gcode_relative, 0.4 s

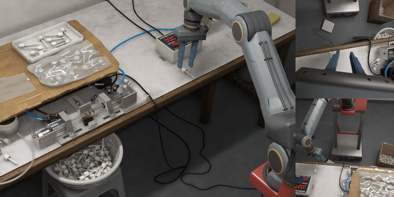R 752 -170 111, -11 19 -98, 28 95 15, 40. Camera -429 994 1383, 58 -47 -67, -61 -79 3

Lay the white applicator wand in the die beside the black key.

G91 G1 X45.8 Y-44.5 Z-42.1 A-7.4 B0.0 C15.5 S39.9
